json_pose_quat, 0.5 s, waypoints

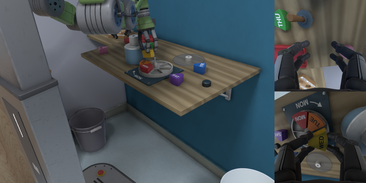R 464 -11 90, -9 -21 -97, 38 90 -23, 32, tips 19 -24 146, 18 23 146, -18 23 146, -18 -24 146. L 551 281 99, -1 0 -100, -94 35 1, 53, tips 19 34 147, 18 -34 147, -18 -35 147, -18 35 147. Base. Camera -315 -739 463, 59 64 -49, 70 -71 -9
{"right": {"position": [0.464, -0.011, 0.090], "rotation": [0.025, -0.196, -0.974, 0.114], "gripper": 0.032, "thumb": [0.019, -0.024, 0.146], "index": [0.018, 0.023, 0.146], "middle": [-0.018, 0.023, 0.146], "ring": [-0.018, -0.024, 0.146]}, "left": {"position": [0.551, 0.281, 0.099], "rotation": [0.002, 0.571, -0.821, -0.004], "gripper": 0.053, "thumb": [0.019, 0.034, 0.147], "index": [0.018, -0.034, 0.147], "middle": [-0.018, -0.035, 0.147], "ring": [-0.018, 0.035, 0.147]}, "base": [0.000, 0.000, 0.000]}

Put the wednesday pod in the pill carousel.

{"right": {"position": [0.462, -0.013, 0.074], "gripper": 0.017, "thumb": [0.019, -0.017, 0.144], "index": [0.018, 0.011, 0.143], "middle": [-0.018, 0.012, 0.143], "ring": [-0.018, -0.012, 0.143]}, "left": {"position": [0.551, 0.280, 0.099], "ring": [-0.018, 0.036, 0.147]}}
